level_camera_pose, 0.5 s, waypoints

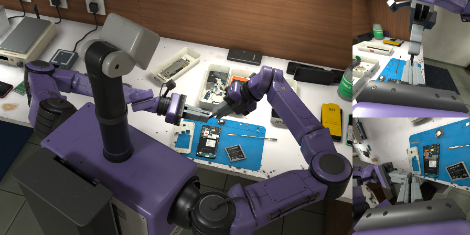R 131 997 902, -64 76 11, 75 65 -14, 7. L 92 1024 910, 97 18 -18, -18 0 -98, 5. Base. Camera 1165, 0 75 66, 100 0 0
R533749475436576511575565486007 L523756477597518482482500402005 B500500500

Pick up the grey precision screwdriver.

R533749475436576511575565486000 L523756477597518482482500402022
